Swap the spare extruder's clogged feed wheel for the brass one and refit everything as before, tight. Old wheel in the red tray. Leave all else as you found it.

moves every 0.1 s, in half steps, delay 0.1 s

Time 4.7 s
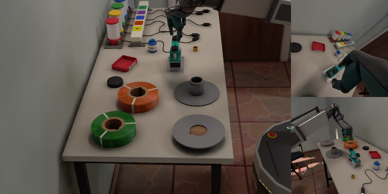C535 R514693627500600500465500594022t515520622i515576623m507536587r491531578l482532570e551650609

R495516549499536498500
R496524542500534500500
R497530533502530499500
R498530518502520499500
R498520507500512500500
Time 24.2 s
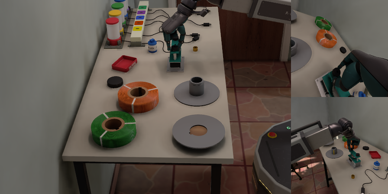C535 R514712640501600500404501471013t515523622i515570623m507532573r492528567l483531558e563668651

R500500500500614500500m500501505l500501508
R501500502500614500500m500501503r500501503
R501500502502614499500t500505500i500495500m500503505r500502506l500501507
R500500500502614499500t500508500i500492500
R500502500502614499500t500510500
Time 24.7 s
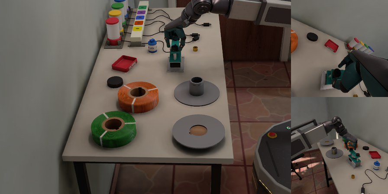C535 R514712640500600499425501566018t515521622i515573623m506535583r492530576l482532568e562667630

R500502500501614497500t500501500i500493499
R498500501500604496500t502502499i500497500r500500499
R496500501500576496500t503509497i501492498m500499498r500499497l500500499
R498502501501546497500t503516495i502486497m500498496r500499496l501499497
R501500502501522497500t503521493i503481495m500498496r500499496l502499496
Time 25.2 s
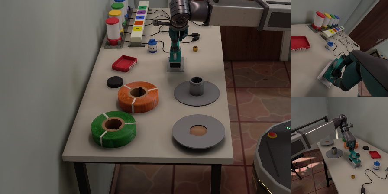C535 R514712640499600500506500600009t514526622i516563622m506536586r491531578l482532570e541666618

Rt504520493m500498496r500499496l502499496
Rt504523493i503480494m500498496r500499496l502499496
Rt504524492m500499496r500499496l501499496
Rm500499496r500499496l501499496
Rt504522493i503482495m501499496r500499496
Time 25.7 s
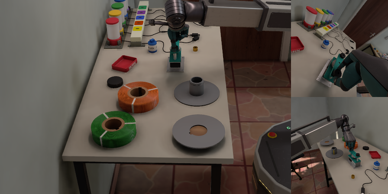C535 R515712640499600500516500599005t513527622i516561622m506533579r492529573l484530563e538667617

R500500500499486498500t504521493i503483495m501499496r500499496l500500498
R499500498500468500500t504520494i502484496m500499496r500499496
R499500498500438500500t503519494i502485496m500499496r500499496l500501499
R498502501498408501500m500500497r500500496l500501499
R498502501500392500500m500500497l500501499
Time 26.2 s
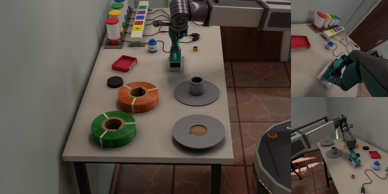C535 R514712640500600500492500600004t515527622i516562622m507532573r492528568l483530559e544667618

R498500501501386502500t502520494i502484496m500501498r500500497l500501499
R498500501501384502500i503483495r500500497
R498502501498384501500t502521493
R498502501498386501500i503482495r500501498
R499502503499386503500t502521492i503479493l501500500
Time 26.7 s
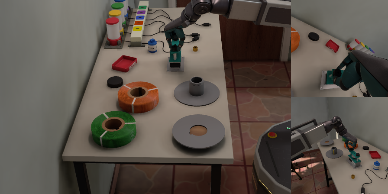C535 R514712639501600500412501547005t515528622i516563622m507533570r492528565l483531557e564667633

R499502503499386503500t502522492
R499500503498386501500t501519494i503482495
R497500503498386501500t499501500i500497500m500501508r499501507l500500507
R497502503498388501500t500506499m500502509r499501509l499500508
R497502503498410501500t499503499i500498499m500501503r500500503l500500502
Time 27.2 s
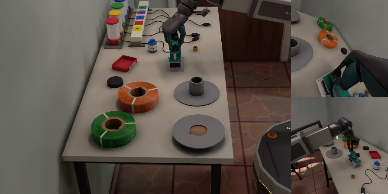C535 R514712639501600501414501449005t516528622i516564622m507533572r492529566l483531558e560667655

R497500503498438501500t499501500i500499500m500499494r501499495l501500498
R497500503497480499500t499500500i500499500r501498495l501500497
R497502503497518499500i500501500r500500497l500500498
R499502503499554498500t498499499r500500498l500500498
R499502503500580500500t498498499i500502500r500500498l500500498
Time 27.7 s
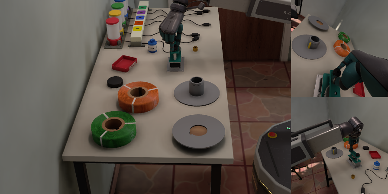C535 R514712639500600500440500420007t518527622i515565623m507533571r493528567l483531559e552667661

R499500503500592500500t499494499i500507500m500500503r500501501l500500501
R499500503500598500500t499494500i499510500r499500503l500500503
R499500503501598502500i500508500m499502510r499502508l500501508
R500500500501598502500i500503500m499501507l500500505
R500500500500598500500r499502506l500500506
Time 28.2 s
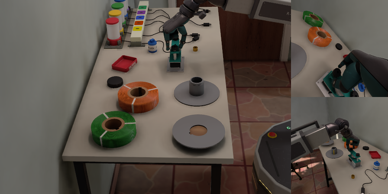C535 R514712640501600499401501488018t515521622i515574623m507533575r492529570l483531561e565668648

R501500502502598499500t500502500i500497500m500503508r499501505l500501507
R499502503502598499500t500506500i500493499r500501504
R498502501502598499500t500509500i500492499m500502505
R500500500502598499500t500510500i500495500
R501500502501596497500t500500501i500497500
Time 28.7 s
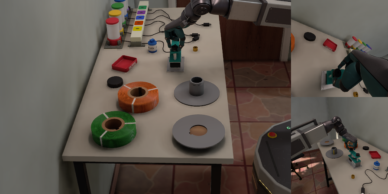C535 R514712640500600499428500569012t515525622i515568623m506536586r491531579l482532570e561667628

R501500502501580497500t501497500i500499500
R498500501501556497500i500497500
R498502501501518497500i500498500
R498502501499482498500
R499502503499446498500t501508498i501496499r500500499
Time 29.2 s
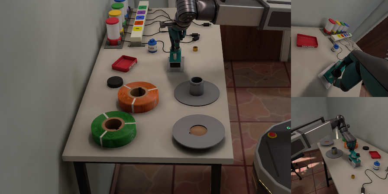C535 R514712640499600500477500597012t515524622i515565623m506536587r492531579l482532570e549667619

R498500501500418500500t502516496i502488498m500498496r500499496l501500497
R498500501500406500500t502522493i503481495l501499496
R497500503500402500500m500498496r500499496
R497500503501402502500t500521493i503479494m500498496r500499496l501499496
R497500503499402503500m500498496r500499496l501500496
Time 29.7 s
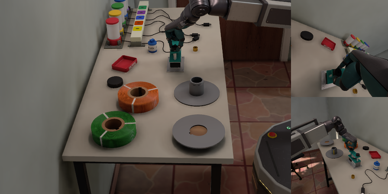C535 R514712639501600500420501561006t516528622i516563622m506534583r492531575l483531567e562667630

R496500501498402501500t500522493m500499496r500499496l501500496
R496500501498402501500m500499496r500499496l501500496
R497500503498402501500m500499496r500499496l501500496
R499500503498402501500t500519493i503483495
R497500503498402501500t500508498i501493499m501500500r500501500l500500501
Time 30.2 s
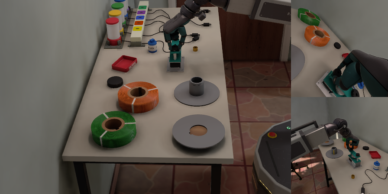C535 R514712639501600501403501477004t516528622i516563622m506532577r492529570l484531560e564668649

R496500501498402501500t500499500i500499500m500501502r500501502
R496500501500420500500i499500500
R497500503499444498500t498499500r500500501l500500502
R499500503497480499500t498499500i500501500m500500501l500500501
R499500503497518499500t499498500i500502500
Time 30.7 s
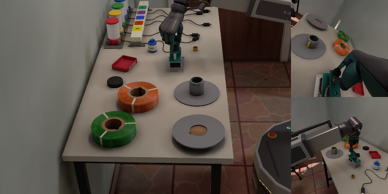C535 R514712639500600501443501418007t518526622i515565623m507533577r492530571l484531561e551667661

R501500502499560498500t499494499i500507500m500500502r500500501l500500502
R501500502500592500500t499492499i500511500m500501503r500501503
R500500500500608500500t499495500i500508500m500501504l499500503
R501500502500612500500t499499500r499501503
R499500503501614502500m500501503r499501504l499502507
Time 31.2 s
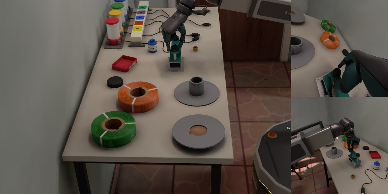C535 R514712639501600500408501460020t516519622i515575623m507534581r492530574l483530563e562668653

R499500503501616502500m500501503
R500500500501616502500m500501503
R500500500502614499500m500501502
R498498501502614499500m499501502
R499498503502614499500i500501500m499502502l500500501
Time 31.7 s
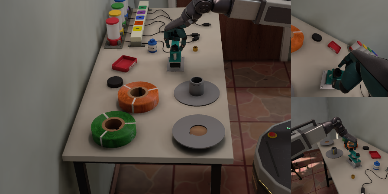C535 R514712640500600499418501558020t515520622i515575623m507535585r491531578l482532570e563668631

R501500502502616499500t500504500i500497500
R500500500501614497500t500507500i500493500
R499500498501592497500t500510500i500490500
R498500501501562497500t500509501i500491500
R501500502501532497500t500499500i499500500
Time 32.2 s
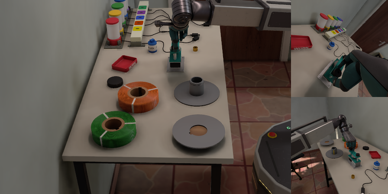C535 R515712639499600500501500600012t515526622i516569623m506537587r491531578l482532570e543667618

R499500503t501505498i500498499m500499498r500499498l501500499
R499500503499502498500t502513495i502489498m501498496r500499496l501499496
Rt503519493i503483495m501498496l502499496
R499500503i502485496m500498496r500499496l502500496
R499500503500490500500t503518494m500498496r500499496l502500496
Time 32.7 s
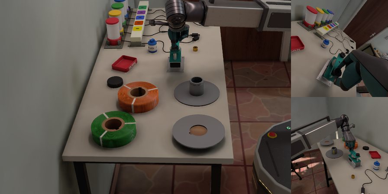C535 R515712639500600500516500599006t514529621i516565622m507535584r491531575l482531567e538666617

R499500503500476500500m500498496r500499496l501499496
R499500503500460500500t502512496i501491498m500499496r500499496l501499496
R497500503500446500500t501507499i501496500m500499496r500499496l500499496
R497500503500438500500m500499496r500499496
R497500503500436500500t500509498i501493499m500499496r500499496l500501498
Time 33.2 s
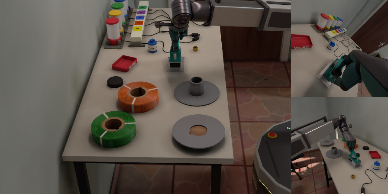C535 R515712639500600500489500599005t516529621i515565622m507533578r492529570l484530560e545667618

R497500503500438500500t500511496i501491498m500499496r500500496
R497500503501438502500t500513496i501490498m500500496r500500496l500501499
R497500503499438503500t501515495i502489497
R497500503498438501500t501517495i502487497m500500497r500500497
R497500503500436500500t501518494m500500498
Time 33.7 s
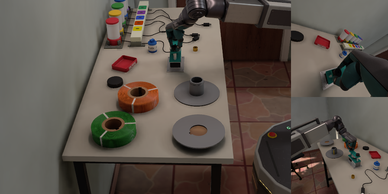C535 R514712639500600500437500577005t515528622i515564622m507532572r492528566l483531557e559667625

R496500501500436500500
R497502503498438501500
R497502503498438501500
R496500501498438501500
R496500501498438501500
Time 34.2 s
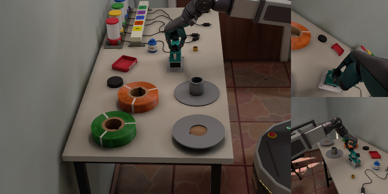C535 R514712639500600500405500530005t516528622i516564622m507532570r492528565l483531557e566668637

R496502501498436501500
R496502501500436500500
R496500501500438500500
R496500501497438499500
R496502501497436499500
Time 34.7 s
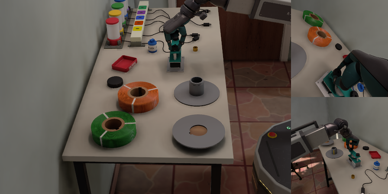C535 R514712639500600501403500474005t516529622i516564622m507532570r492528565l483531557e564668650

R496502501499436498500
R498502501499436498500
R498500501499438498500
R496498501499446498500
R496498501499458498500t499517494i502486496
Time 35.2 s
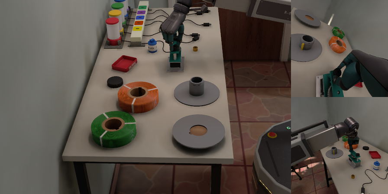C535 R514712639499600501433500426004t516529622i516564622m507532570r492528565l483531557e555667660

R496498501497476499500
hold
hold
R498492501
R498486501
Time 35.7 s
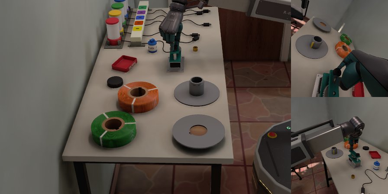C535 R514712639499600500449499414004t516529622i516564622m507532570r492528565l483531557e550667662

R499478503501502497500
R503476501501508497500t500510497i502490498m500500499r500500498
R511484500499520498500t500505498i501495499
R518496502498530501500m500501500r500501498
R520502503500536500500m500500501l501500501
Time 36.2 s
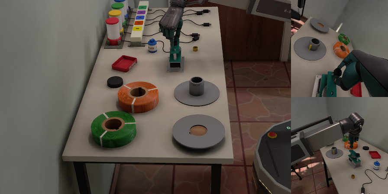C535 R515707639500600500443500418005t514529621i516566622m507532570r492528565l483531556e552663662

R522504502500538500500t501506499r500501499
R522506502500538500500t501508499i501492499
R520508503500538500500t501510497i501490498
R520510501500538500500t501511497i501488498
R520510501500538500500t502513496i502486497m500500499r500500498
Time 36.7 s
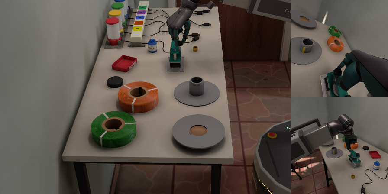C535 R520708640500600500419500442005t514529621i516566623m507532571r492529565l483531557e565664657

R520510503500538500500t502514495i502485496
R518510504500538500500t502515495i502484496
R518512502500538500500t502518494i502483495
R518514502500538500500t501515496i502486497
R516514503500538500500t502517495i503484496
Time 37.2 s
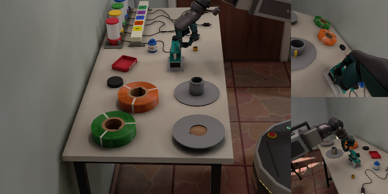C535 R526711640500600500404500473004t514530621i515565622m507532570r492529564l483531557e576667651

R516514503500538500500t502517494i503483495
R511512502500536500500t501511496i502487497
R509510501500536500500t501513496i501486497
R506508500500536500500t502515495i502484496
R507508502500534500500t501510497i501489498
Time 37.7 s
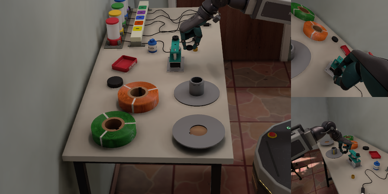C535 R530714641500600500400500507004t514530622i516565623m507532570r492529564l483531557e582670644

R505508502499532498500t501508498i501492499
R505510502501532497500t501507498
R505510502502532499500m500500501
R507510502500532500500i501493499
R509512501500532500500r499500499
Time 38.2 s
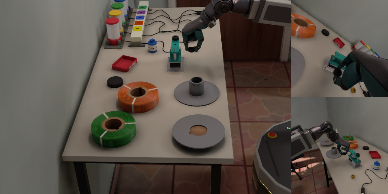C535 R532716641500600500407500537005t514529622i515565623m507532570r492529564l483531557e583672638

R510518503500532500500
R510520503500528500500
R509520501499524498500
R509520501499522498500
R509522501500520500500
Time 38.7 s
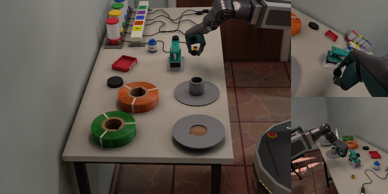C535 R534721641499600500420500560005t514529622i516565623m507532571r492529564l483531557e583675632

R507522502502518499500
R505520502501520497500
R503522503499526498500
R503522503500534500500
R503522501500538500500
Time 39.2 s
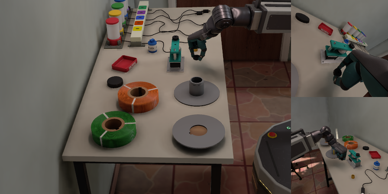C535 R537726641500600500434500575005t514529622i516565623m507532571r492529564l483531557e582680629

R500524500500538500500
R499526503500534500500
R499526503499530498500
R500526500499518498500
R498524501
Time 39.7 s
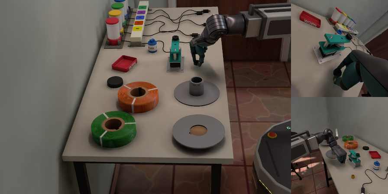C535 R537733641500600500461500592005t514529622i516565623m507532571r492529564l483531557e576685624

R499516503
R499510503
Rt502509498i501493499
Rt502511497i501491498
Rt501513496i501489497
